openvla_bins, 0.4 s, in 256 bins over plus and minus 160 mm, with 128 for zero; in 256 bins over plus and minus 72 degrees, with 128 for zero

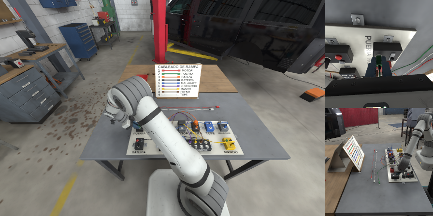R -179 132 783, 53 52 67, -18 -71 68, 13. Base. Head 0 46. Camera 1560, 0 -70 -72

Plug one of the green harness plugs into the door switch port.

128 128 128 128 128 128 64 128 128 128 128 128
